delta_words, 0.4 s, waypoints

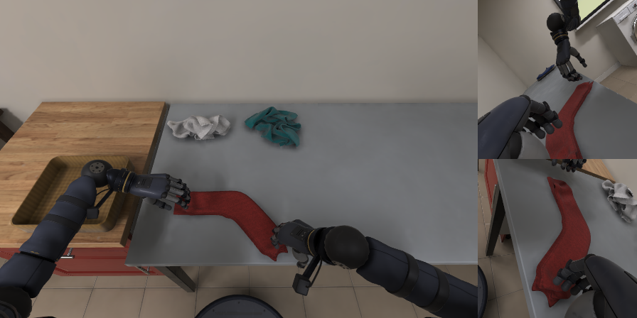R 133 621 165, 10 99 -12, -66 15 73, 58, tips 15 10 124, 21 83 125, 4 83 125, -13 84 122, -28 86 109. L -185 600 294, 47 88 -4, -88 47 8, 49, tips 15 -15 124, 21 -79 125, 4 -79 125, -12 -79 122, -28 -82 109. Base. Head 0 52. Camera 1477, 0 79 62, 100 0 0

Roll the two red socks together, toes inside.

R left 4 up 13 away 5 tipaway 0 open 1t500500500i500500500m500500500r500500500l500499500 L tipaway 0 open 1t500500500i500500500m500500500r500500500l500500500 B500500500
